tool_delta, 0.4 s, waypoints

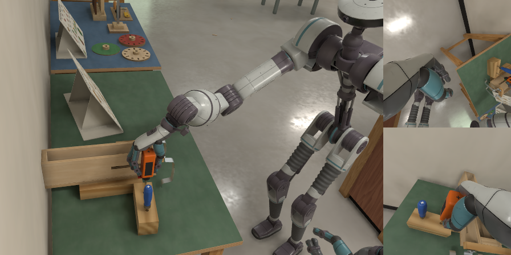R -47 894 920, 5 97 -24, -99 2 -12, 36, tips 15 31 153, 31 85 155, 6 90 155. L 480 845 641, -46 16 87, 10 -97 23, 22, tips 22 -37 153, 30 -79 155, 6 -79 154. Base. Camera 1888, 8 60 80, 99 -13 0

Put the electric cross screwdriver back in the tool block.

R490500536501500500485t503527493i499485496m500489498 L500500500t500501500i500501500m500500500 B500500500
